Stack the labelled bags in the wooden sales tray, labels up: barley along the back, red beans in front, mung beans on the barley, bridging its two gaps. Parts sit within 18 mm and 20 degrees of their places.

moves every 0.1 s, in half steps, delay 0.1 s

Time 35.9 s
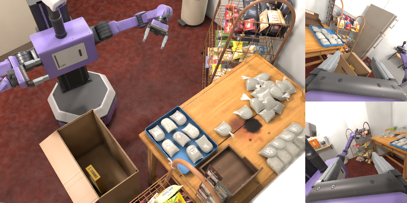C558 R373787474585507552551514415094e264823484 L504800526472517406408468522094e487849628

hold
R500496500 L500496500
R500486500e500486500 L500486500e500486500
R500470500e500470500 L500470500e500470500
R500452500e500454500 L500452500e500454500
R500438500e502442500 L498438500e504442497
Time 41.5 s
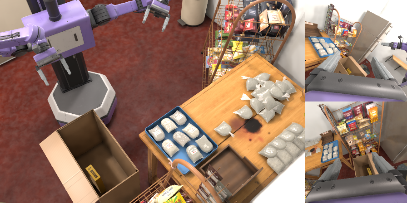C558 R401767443545557431414508450094e294757479 L505767526472517406408468522094e487817628

R485532524511502521500e512492500
R490520516508502513500
hold
hold
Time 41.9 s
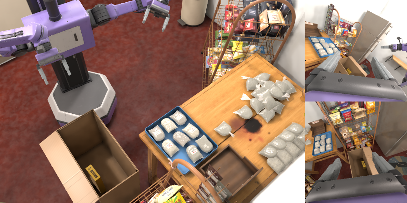C558 R398772447537566435413500451094e296755480 L505767526472517406408468522094e487816628

hold
L498500498502500500486
L486500488506500501500
L472502470514502502478
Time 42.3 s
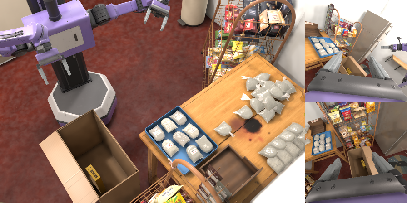C558 R398772447536567435413500451094e297755480 L504767526472517406408468522080e487816628

L448506445527502504500
L427510425539502507500
L411514413546500508500
L405520412549496505500
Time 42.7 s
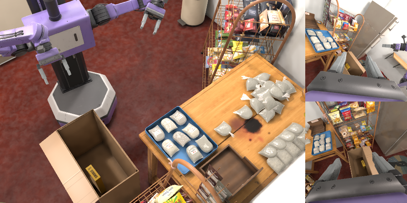C558 R398772447536567435413500451094e297755480 L496768517470531410409462518058e490810625

L403526414549492503500
L402532419549490501500
L401538425546486498500
L399546429546482496500
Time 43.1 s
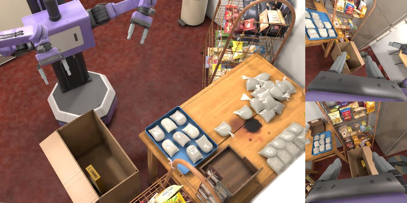C558 R398772447536567435413500452094e297755480 L480772503472554421410457503058e495796615

L398552435543478492500
L397556440541474490500
L398562445537472487500e483416407
L398568449532468483500
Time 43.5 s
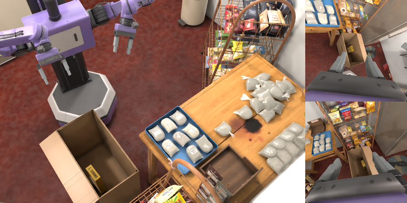C558 R398772447536567435413500452094e297755480 L463781492484574434409463481058e495780601

L399574455528466480500
L400578461523464477500
L401584467519464473500
L402588475512462472500
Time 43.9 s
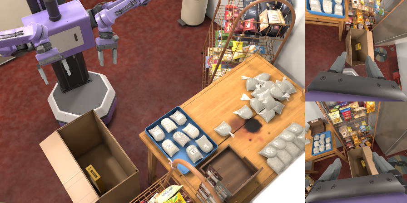C558 R398772447536567435413500452094e297755480 L446793484505584446412479458058e489766585

L406592481504464471500
L409596486498464470500
L412600494490468469500
L417598499486472470500
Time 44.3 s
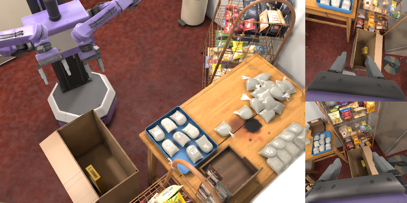C558 R398772447536567435413500452094e297755480 L431809481530583453420495440058e476754567

L432584503483478476500
L448564505485484482500
L470538504
hold
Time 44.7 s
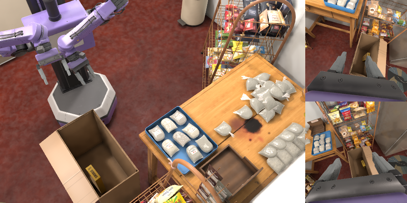C558 R398772447536567435413500452094e297755480 L420822481548573451428500431058e459749552

L498506500498500500500
hold
L500500500
hold
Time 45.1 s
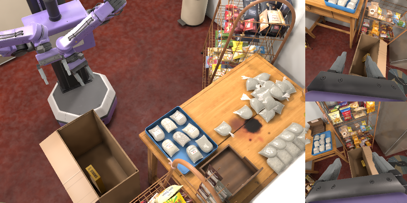C558 R398772447536567435413500451094e297755480 L419824481548572450428500430058e457749550

B500500502
B499500509
B498500519
B497500530
L502500502 B496500540
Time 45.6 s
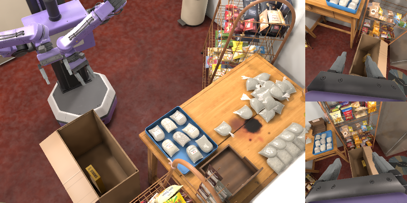C558 R401773448538567436414500449094e299755478 L421824483549572452430500429058e457749552

R502500502 L502500502 B495500549
B494500557
B494500565
R502498502 B493500571
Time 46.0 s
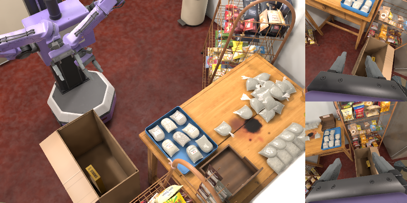C558 R416773456546567441421500439094e311755472 L431824493555572458440500420058e458749566

L502500502500498500500 B492499577
B492499581
B492499584
B491499585
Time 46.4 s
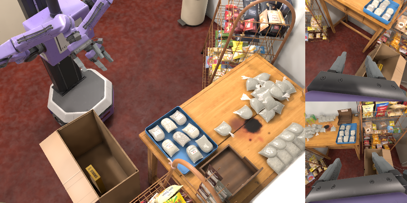C558 R438772472557567452436500423094e332755465 L445824511563572472459500409058e455749589

B491499586
R498500502500498500500 B491499585
B492499583
R500500500 B492499579
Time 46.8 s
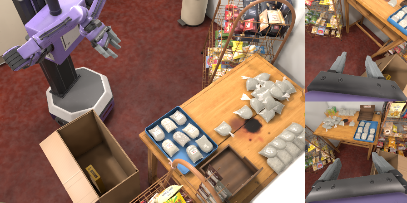C558 R459772496567567468457500410094e357755463 L456824536568572488483500401058e447749613

R500500498500500500500 B493499575
B493499569
B494500562
B494500554
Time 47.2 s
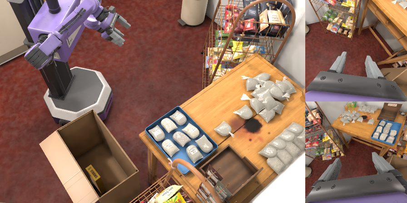C558 R471772520573567484478500402094e379755466 L460824559569572503504500400058e434749632

B495500546
L498500498 B496500537
R498498498 B498500527
L500500498 B499500517
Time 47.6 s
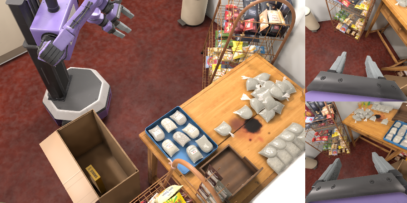C558 R476772537574567493491500400094e392755471 L460824573568572512518500402058e424749643

R499500496 L501500496500502500500 B501500507
B509500504
L500500498 B523500506
B539500512
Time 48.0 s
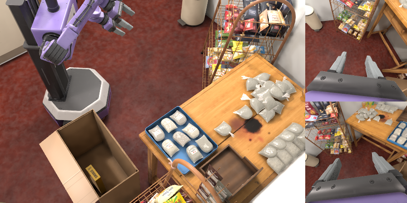C558 R478772540574567496494500400094e396755472 L460823576568572514521500402058e423749645

B552501516
B559501519
B561501519
B557501517
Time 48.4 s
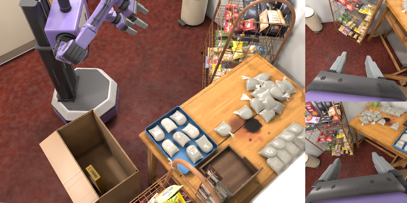C558 R499773544574567499499500400094e420755473 L480824580567572517524500403058e440749647

B550501515
B537500511
B522500506
B510500501
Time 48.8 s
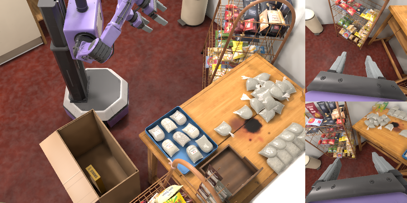C558 R522773550574567502503500400094e445755475 L501824584566573519528500404058e457749650

B509500491
B517500478
R504502497 B529499464
R511506494500502502500 L510504497 B540498453
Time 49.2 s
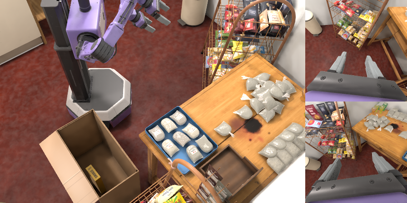C558 R524772548575566500501500400094e448755474 L505823582567572518526499404058e464749649

R507504495 B549498444
B556497437
L500500498 B562496428
B567495422
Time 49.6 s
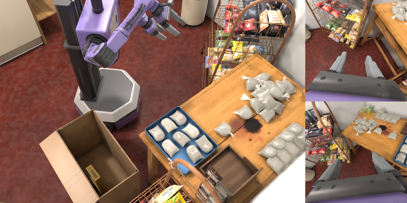C558 R538772527573567489485500401094e450755467 L524823565569572508512500401058e493749637

R501502494 B570495420
B571495419
R498500498 B570495419
B568495422
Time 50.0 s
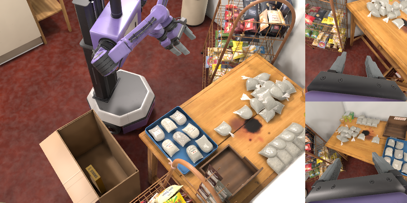C558 R551773494569567472463500407094e451755455 L545824533569572492489500401058e531750611

B564495426
B559496433
B552496442
B543497451
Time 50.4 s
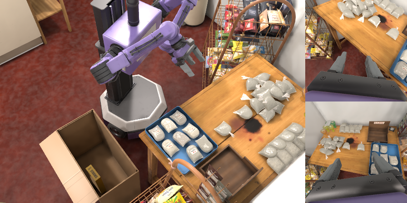C558 R555773460561567458443500418094e450755444 L559824500565572477467500405058e562750579

B534498462
R497498505 B524499475
R499498506 L499498504 B513499487
R503498506 L501498506 B506499491
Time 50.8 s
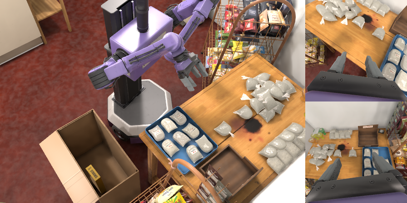C558 R555773442556567451434500425094e449755438 L563824481562572470457500410058e575749559

B509499482
R498496502 L498498502 B518498465
B528498450
R500506488 B536497442
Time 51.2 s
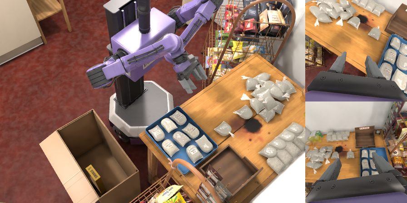C558 R552772437553567448430500429094e446755437 L562823475560572466451499413058e579749551

B541497436
L500500500 B542497431
B540497434
B536497440
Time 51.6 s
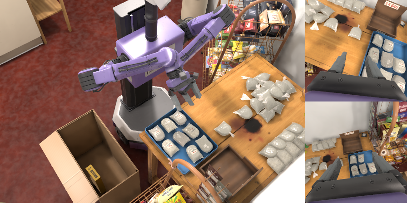C558 R541773412542567439418500443094e436755434 L558824449553572456436500423058e589749521

B529498453
B520499469
B509499487
R503496508 L503498506
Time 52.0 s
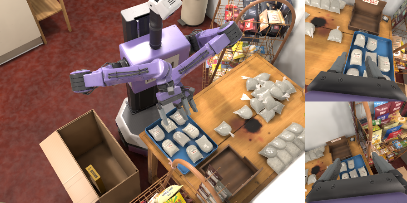C558 R529773395533567434410500456094e429755433 L551824429546572449425500433058e592750496

hold
hold
L500500498
L500500498
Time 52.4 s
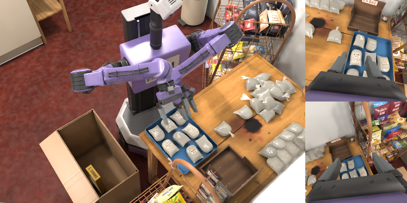C558 R529772396533567433410500456094e429755433 L551824430546572448425500434058e592750496

hold
hold
hold
hold
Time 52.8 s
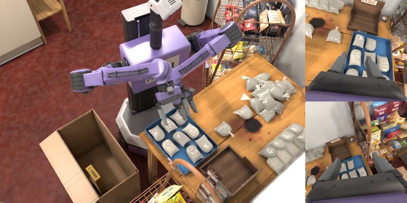C558 R528772396533567433410500456094e429755433 L551824429546572448425500434058e592750496

L505518491500502500500 B500500500
L509538481500504500503
L517570465500508500500
L520594455500510500500
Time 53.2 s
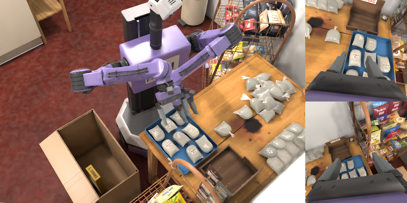C558 R528772396533567433410500456094e429755433 L552827427545572447424500435061e593750494

L519602461
L513596474
L505578489
L501560496
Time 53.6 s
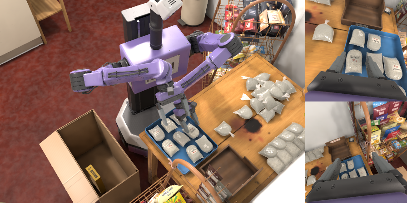C558 R528772396533567433410500456094e429755433 L555843421543572446422500438061e593758487

L500536500
hold
hold
L500502500500500500475
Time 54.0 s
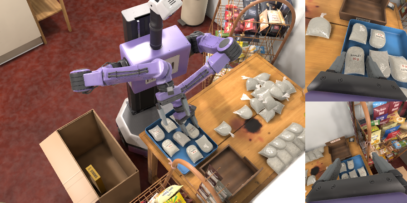C558 R528772396533567433410500456094e429755433 L555849421543572446422500438061e592761483

L500500500
hold
hold
L500498500
L500486500
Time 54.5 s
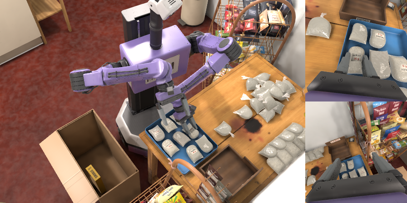C558 R528772396533567433410500456094e429755433 L555849421543572446422500438038e592761483

L500470500
L500442500
L500420500
L500420500
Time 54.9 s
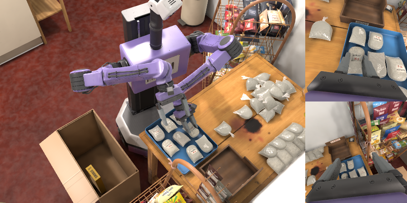C558 R528772396533567433410500456094e429755433 L555843421543572446422500438038e593760485

L500434500
L500462500
hold
hold
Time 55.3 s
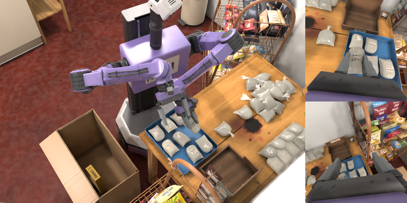C558 R528772396533567433410500456094e429755433 L555833421543572446422500438037e595755490

hold
L514500486500500498500
L534498471e509502505
L563498445498500498500
L586498423495500497500
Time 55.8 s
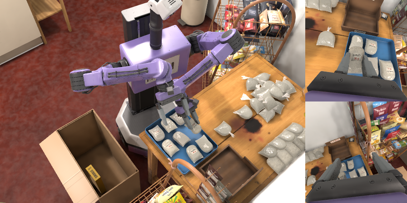C558 R528772396533567433410500456094e429755433 L557833419544572446422500438037e595755490

L603498409
L608496404495500497500
L610496404494500497500
L610496404493500495500
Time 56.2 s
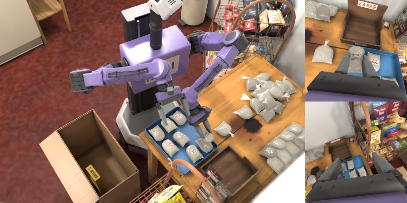C558 R528772396533567433410500456094e429755433 L572833406545570445422500438037e601759490

L610496404493500495500
L610496402
L607498400495500497500
L607504400495500497500
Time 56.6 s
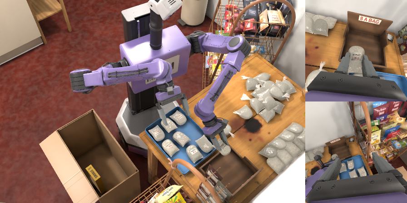C558 R528772396533567433410500456094e429755433 L590832390546568443422500437037e605765488

L601516399
L589528401496502499500
L568550420
L545566445
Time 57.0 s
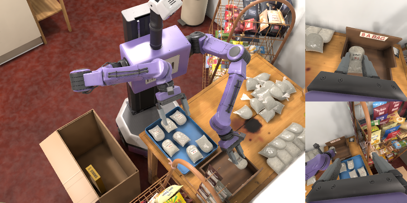C558 R528772396533567433410500456094e429755433 L607834373547567442422500437037e606775482

L522566471
L508554487498500498515
L499534496
hold
